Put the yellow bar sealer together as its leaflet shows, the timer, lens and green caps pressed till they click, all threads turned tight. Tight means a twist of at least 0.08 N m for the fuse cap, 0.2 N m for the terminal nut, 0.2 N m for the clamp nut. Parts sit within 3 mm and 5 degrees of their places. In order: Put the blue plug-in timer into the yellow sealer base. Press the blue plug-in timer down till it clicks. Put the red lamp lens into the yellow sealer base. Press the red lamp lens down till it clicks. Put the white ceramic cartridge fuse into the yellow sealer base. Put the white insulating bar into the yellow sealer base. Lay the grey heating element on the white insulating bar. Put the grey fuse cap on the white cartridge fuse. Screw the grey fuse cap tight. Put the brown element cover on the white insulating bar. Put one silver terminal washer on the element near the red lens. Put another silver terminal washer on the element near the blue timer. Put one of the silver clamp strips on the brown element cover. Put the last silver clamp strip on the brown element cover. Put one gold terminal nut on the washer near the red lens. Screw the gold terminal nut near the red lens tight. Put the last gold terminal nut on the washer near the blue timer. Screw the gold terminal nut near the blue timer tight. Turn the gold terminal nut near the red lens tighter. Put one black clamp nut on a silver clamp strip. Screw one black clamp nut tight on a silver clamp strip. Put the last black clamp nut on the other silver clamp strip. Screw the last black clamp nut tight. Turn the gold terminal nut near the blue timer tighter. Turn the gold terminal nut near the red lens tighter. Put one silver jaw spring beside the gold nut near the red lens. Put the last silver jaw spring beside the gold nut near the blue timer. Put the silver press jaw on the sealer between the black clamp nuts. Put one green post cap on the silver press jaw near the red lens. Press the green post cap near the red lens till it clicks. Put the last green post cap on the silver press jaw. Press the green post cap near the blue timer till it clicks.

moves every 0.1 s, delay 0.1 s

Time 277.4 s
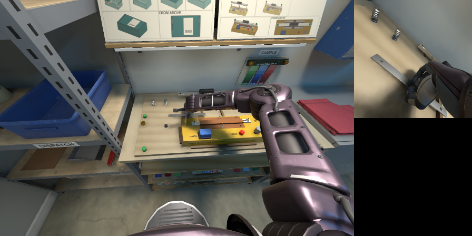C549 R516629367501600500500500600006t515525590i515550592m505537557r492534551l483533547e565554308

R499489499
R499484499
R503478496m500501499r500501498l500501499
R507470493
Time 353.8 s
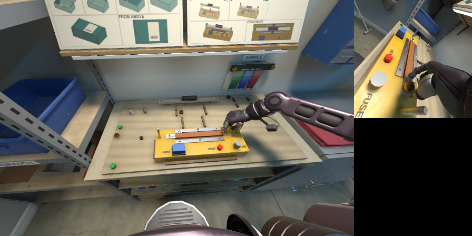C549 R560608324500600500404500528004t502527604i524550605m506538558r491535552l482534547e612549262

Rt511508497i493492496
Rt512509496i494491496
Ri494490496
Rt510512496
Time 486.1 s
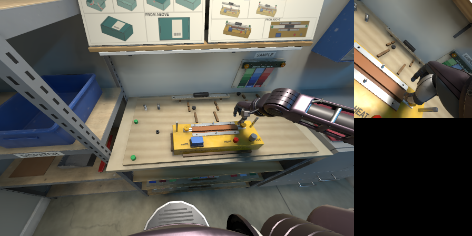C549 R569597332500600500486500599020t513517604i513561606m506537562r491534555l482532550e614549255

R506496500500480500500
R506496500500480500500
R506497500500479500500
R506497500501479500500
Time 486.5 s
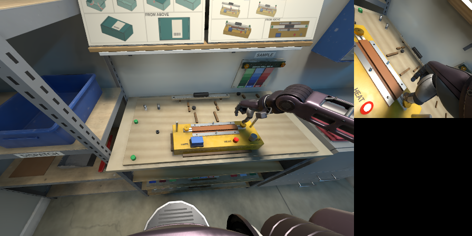C549 R572596332500600500459500591020t513517604i513561606m506537562r491534555l482532550e615549253

R506497500501479499500
R507496500500479499500
R506496500500478499500
R506496500500479500500
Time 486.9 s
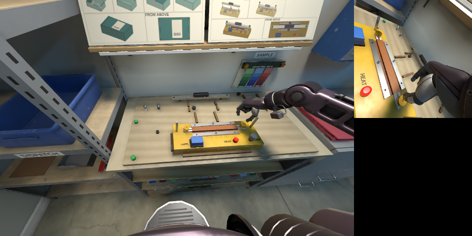C549 R574595332500600500435500576020t513517604i513561606m506537562r491534555l482532550e614549254

R506496500500479500500
R507497500500479500500
R506497500500479500500e495494512
R506497500500479500500
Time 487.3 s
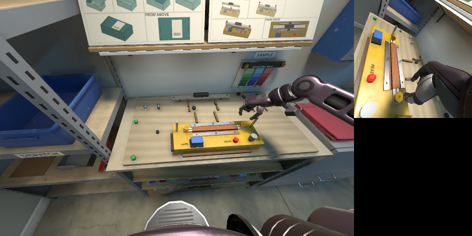C549 R577593332499600500416499555020t513517604i513561606m506537562r491534555l482532550e613548258

R505498500500480499500
R505506499500484499500
R503514500500489499500
R502521500500494500500
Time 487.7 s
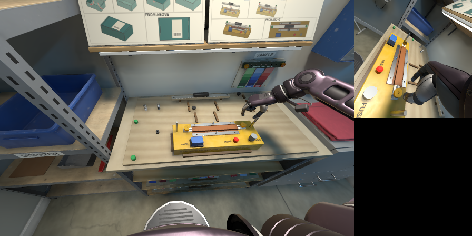C549 R580594332500600500406500533020t513517604i513561606m506537562r491534555l482532550e612547262

R500524499500497500500
R500517499
R499508499
hold
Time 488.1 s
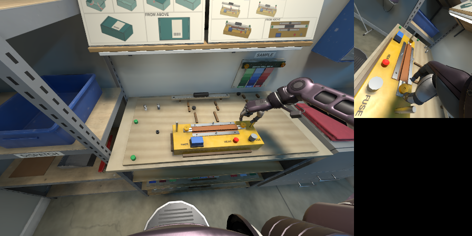C549 R580602332500600500404500529020t513517604i513561606m506537562r491534555l482532550e611549263

hold
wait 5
R498500500
R498503500
R498505499500500499500
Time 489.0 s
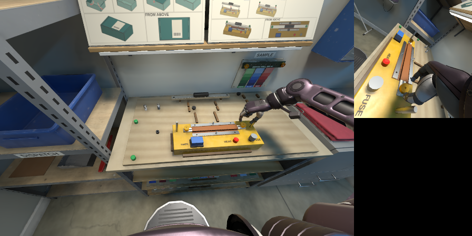C549 R580603332500600500404500529020t513517604i513561606m506537562r491534555l482532550e611549264

R498506499
R497505499
R497505500
R498506500
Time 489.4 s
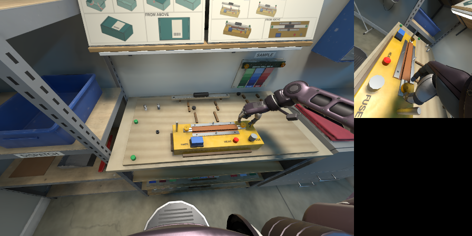C549 R579605332500600500404500529020t513517604i513561606m506537562r491534555l482532550e611549264

R499506500
R499506499
R499505499
R499504499
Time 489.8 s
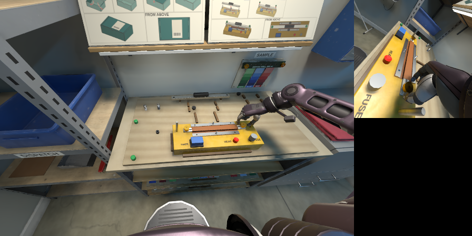C549 R579608332500600500404500529020t513517604i513561606m506537562r491534555l482532550e611550264

hold
R499501499
hold
hold
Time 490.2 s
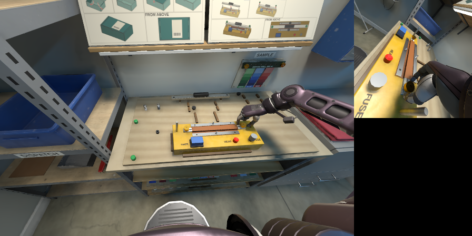C549 R580608332500600500404500529020t513517604i513561606m506537562r491534555l482532550e611550264

hold
R499499500t500505500i500494500
hold
R499500500i500493500
Rt500504500i501493500
Rt500499500i501493500
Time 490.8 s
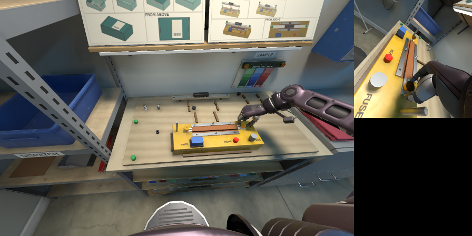C549 R580608332500600500404500529013t513521604i513556606m506537562r491534555l482532550e611550264

Rt501511497i502488496m500500499r500500499l501501499
Rt502523492i504477490m500500497r500500497l501500498
Rt504532486i506470483
Ri506471485m500500497l501500498
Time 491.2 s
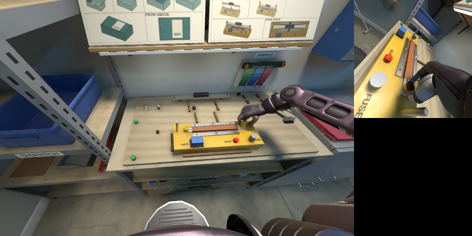C549 R580609332500600500404500529010t513523604i513553605m506537560r491534553l482532548e611550264

Rt503532486i506470484m500500497r500500498l501500498
Rr500500498
R499499499500503500500m500500497r500500498l500500498
R499499499500508500500
R499499499500512500500m500500498r500500498l500500498
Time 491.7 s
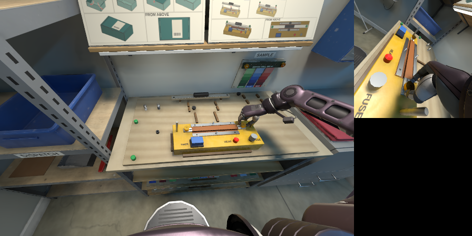C549 R580608332500600500405500531010t513523604i513553605m506537557r492534551l483533546e611550263

R500499499500514500500m500500498r500500498
R500499500500514500500
R500499500500514500500t506531486m500500498r500501498l500501499
R500499500501514500500
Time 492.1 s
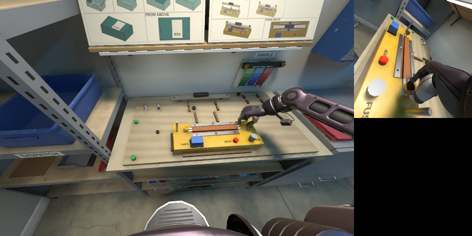C549 R580609332500600500412500548009t510523604i514553605m506537554r492534549l482533545e613551260

R500499500501514500500
R500499500500514500500t508531486m500501499r500501499l500501499
R499499500500515500500
R499499500500514500500
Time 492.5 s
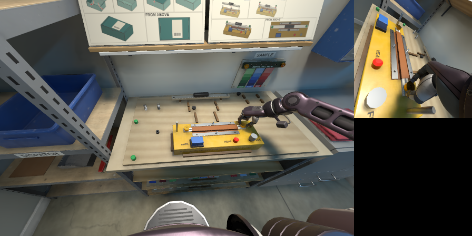C549 R580608332500600500423500564010t511523604i514553605m506538553r492535548l482534543e614551256

R499499500500514500500
R499499500500514500500
R499499500500514500500
R500499499500514500500
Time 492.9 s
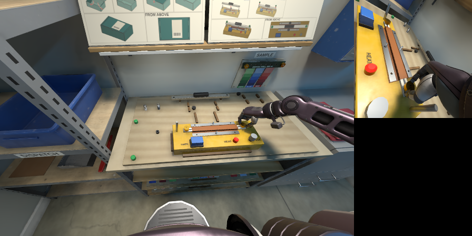C549 R580608333500600500437500578010t511523604i514553605m506538553r492535547l482534543e615551254

R500499500500514500500
R499499500501514500500
R499499500500514500500
R499499500500514500500t508531486i505470485r500501499l500501500
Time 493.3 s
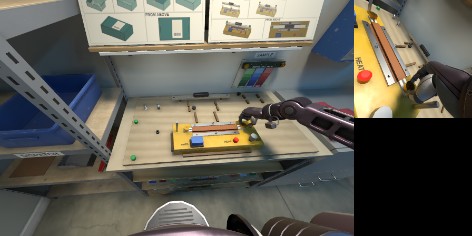C549 R580608333500600500453500588010t511523604i514553605m506538553r492535547l482534543e615552252

R499499500500515499500
R499499500500512499500
R499499500500507500500
hold
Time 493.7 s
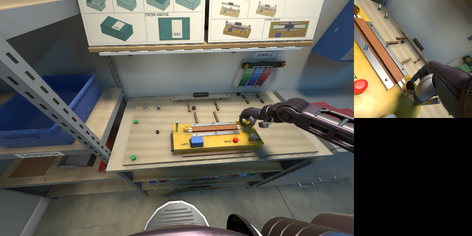C549 R580608333500600500468500595010t513523604i514553605m506538553r492536547l481535543e615552251

hold
Rt506525491i504477490
Rt502509498i501492498
Rt500499500i501501500
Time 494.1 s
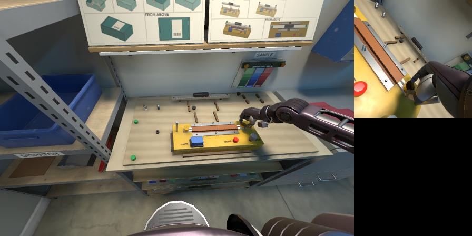C549 R580608333500600500469500595010t513523604i513553605m506538553r492536547l481535543e615552251

Rt499497500i501503500
Rt500495500i501505500
Rt500494500i500508500m500499504r500499503l501498502
Rt500497500i499506500m500498506l500499502
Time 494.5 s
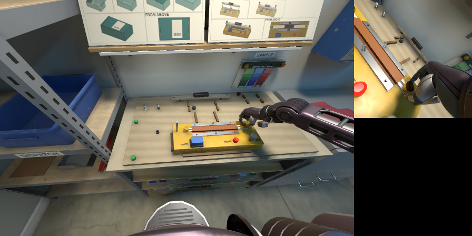C549 R580608333500600500469500595017t513519604i514557606m506538553r492536547l482535543e615552251

Rt500499500m499498506r500498506l500499504
R499500499t500501500i499500500m499500506r500499503l500499502
Rl501498503
Rt500501500r500500502l501499503
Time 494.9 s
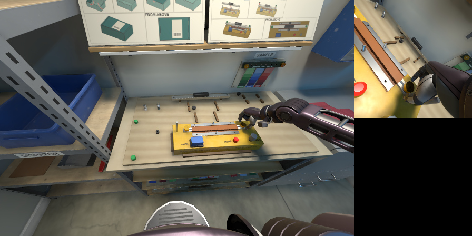C549 R580608333500600500469500595020t513517604i513562606m505536560r492534552l482533547e615552251

Rl501499502
R499500500500498500500m500500501
R499500499500492500500r500500502l500500501
R499500499500485500500
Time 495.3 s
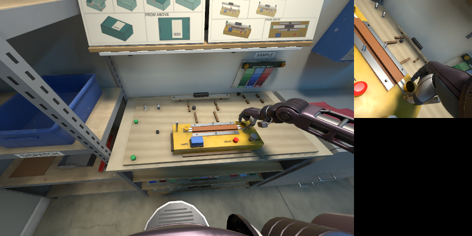C549 R580608333500600500467500595020t513517604i513561606m505537562r492534554l483532549e615552251

R499499500500481499500
R498499500500480500500
R498499500500480500500
R499500500500480500500
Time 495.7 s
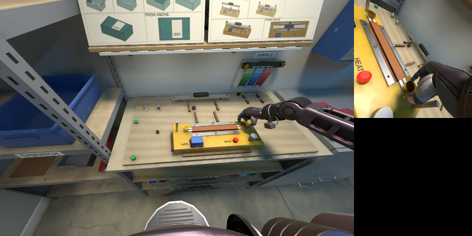C549 R580608332500600500445500583020t513517604i513561606m505537562r492534555l482532550e615552253

R499500500500480499500
R499500499500480500500
R499499499500480500500
R498499500500480500500
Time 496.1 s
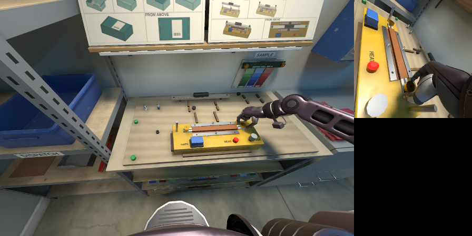C549 R580608332500600500425500566020t513517604i513561606m505537562r492534555l482532550e614552257

R498499500500480500500
R498499500500480500500
R499499499500480500500
R499500499500481500500
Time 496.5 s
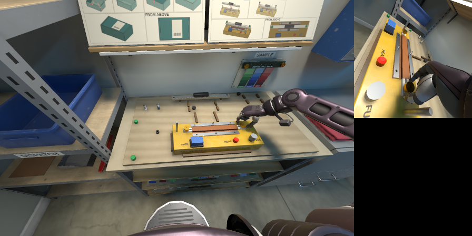C549 R579608332500600500410500543020t513517604i513561606m505537562r492534555l482532550e612552262

R499500499500487500500
hold
hold
hold
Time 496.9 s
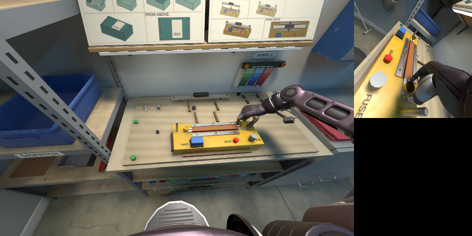C549 R579608332499600500404500529020t513517604i513561606m505537562r492534555l482532550e611552264

R500499500501501499500t500505500i500494500
R500500500
Rt500505500i500493500
Rt500504500i500493500
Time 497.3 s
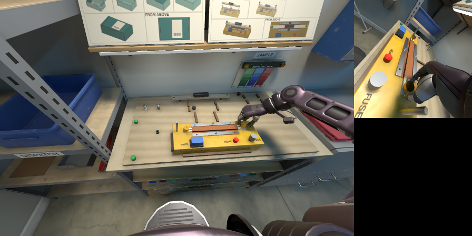C549 R580608332500600501404500530013t513521605i513556606m505537562r492534555l482532550e611552264

R499499499t500499500
Rt501511497i502487496m500500499
Rt502524492i504476490m500500497r500500497l500500498
Rt503533486i506469483l501500498
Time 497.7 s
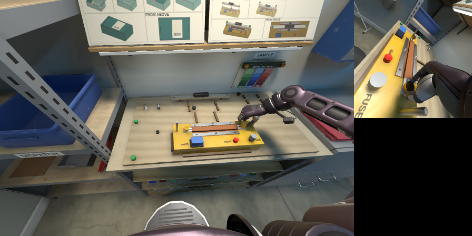C549 R580608332500600501405500530011t513522604i514554606m505537561r492534555l482532549e611552264

Rt503531486m500500497
Rt504532486i502468483m500500497r500500498l501501498
Rr500500498
Rt506532486i505468483m500500497r500500498l500500498
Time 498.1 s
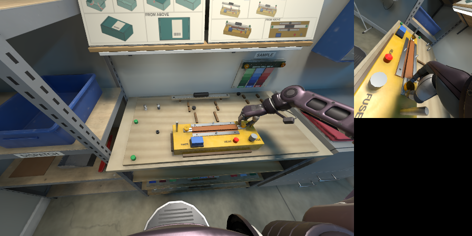C549 R580608332500600501405500530009t511523604i514553606m505537557r492534551l483533547e611552264

R500499499500501499500
R500499499500505499500m500500498r499500498l500500498
R500499499500510500500m500500498r499500498
R500499499500513500500
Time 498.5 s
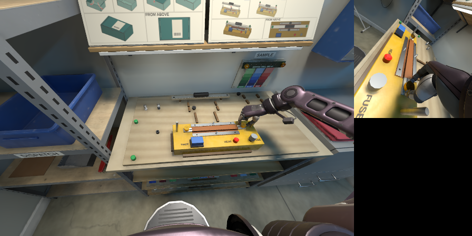C549 R580608332501600500407501536009t511524604i514553606m505537555r492534549l482533545e612552262

R500499499500514500500
R500499500500515500500t508532485m500501498r500501499l500501499
R500499500500515500500
R500499500501515500500
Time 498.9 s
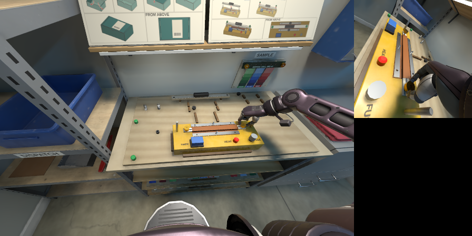C549 R580608332501600500415501553009t509524604i514553606m505538553r491535548l482534544e613552259

R500499500501515500500
R500499500501514500500t510531486r500501499l500501499
R500499500500514500500
R500499500500515500500t511532485
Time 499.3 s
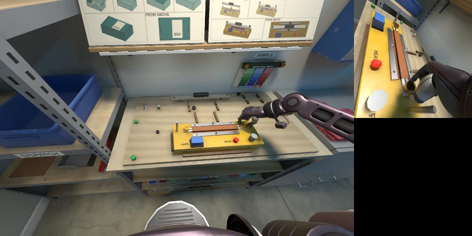C549 R580609332500600500426500568009t509524604i514553606m505538552r492536547l482535543e614552255

R500499500500515500500
R500499500500514500500
R500499500500514500500t512532485
R500499500500515499500
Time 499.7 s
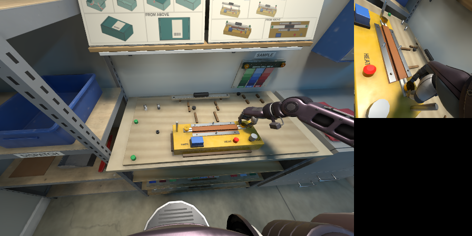C549 R580608332500600500441500581009t510524604i514553606m505538552r492536547l482535543e615552253

R500499500501515499500
R500499499501514500500
R499499499500514500500
R499499499500514500500
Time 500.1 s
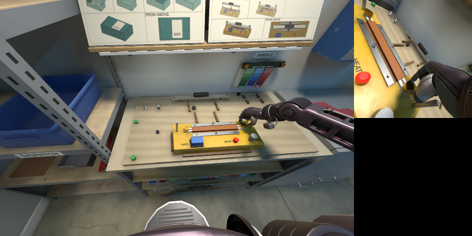C549 R580608333501600501457500590009t511524604i514553606m505538552r492536547l482535543e615552251

R499499499500514500500t512532485
R499499499500510500500i505469484
hold
hold
